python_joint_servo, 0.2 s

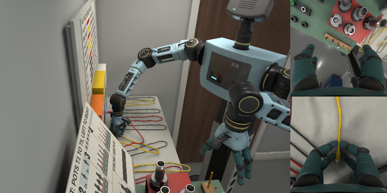R joints 55 60 -93 77 79 -54 2, 439 -395 816, 0 1 -100, 95 32 0, 3, tips 19 -9 131, 19 11 131, -19 12 132, -19 -15 132. L joints 80 56 -63 102 -92 109 -46, 471 271 1175, 0 0 -100, 0 -100 0, 112, tips 19 66 131, 19 -66 131, -19 -66 131, -19 66 131. Torso joints 825. Base. Camera 952 484 1646, -54 -68 -49, -80 60 5
right.servo_j([0.959, 1.047, -1.619, 1.346, 1.378, -0.942, 0.043])
right.gripper.move(0.003)
right.move_thumb(0.019, -0.009, 0.131)
right.move_index(0.019, 0.011, 0.131)
right.move_middle(-0.019, 0.012, 0.132)
right.move_ring(-0.019, -0.015, 0.132)
left.servo_j([1.400, 0.980, -1.103, 1.776, -1.599, 1.908, -0.802])
left.gripper.move(0.112)
left.move_thumb(0.019, 0.066, 0.131)
left.move_index(0.019, -0.066, 0.131)
left.move_middle(-0.019, -0.066, 0.131)
left.move_ring(-0.019, 0.066, 0.131)
torso.move(0.825)
base.move(0.000, 0.000, 0.000)

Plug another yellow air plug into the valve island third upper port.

right.servo_j([0.974, 1.078, -1.609, 1.390, 1.382, -0.965, 0.047])
right.gripper.move(0.000)
right.move_thumb(0.019, -0.004, 0.131)
right.move_index(0.019, 0.005, 0.131)
right.move_middle(-0.019, 0.011, 0.131)
right.move_ring(-0.019, -0.016, 0.131)
left.servo_j([1.400, 0.984, -1.102, 1.781, -1.597, 1.908, -0.800])
